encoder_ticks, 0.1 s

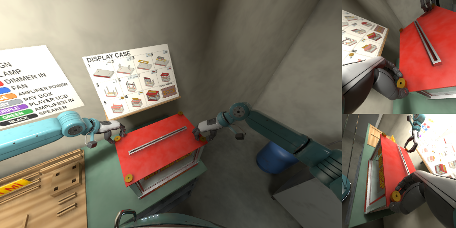R joints 46 42 -55 94 83 -64 -43, 441 -159 294, 0 0 -100, 21 98 0, 35, tips 15 21 124, 22 72 126, 4 72 125. L joints 57 65 -78 108 62 -41 14, 442 264 295, -1 1 -100, -82 57 1, 35, tips 15 -22 124, 21 -72 125, 4 -72 126. Torso joints 564. Base. Head 0 45. Camera 96 0 804, 71 0 -70, 0 -100 0
2574,2531,1417,3113,2992,1321,1562,35,15,21,124,22,72,126,4,72,125,2693,2787,1162,3278,2756,1583,2203,35,15,-22,124,21,-72,125,4,-72,126,564,0,0,2048,2049,2556

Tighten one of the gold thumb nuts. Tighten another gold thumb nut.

2634,2463,1396,2975,3105,1182,1269,35,15,22,124,22,72,125,4,72,125,2539,2746,1327,3350,2482,1410,2572,35,15,-22,124,21,-72,125,4,-72,126,565,0,0,2048,2050,2556
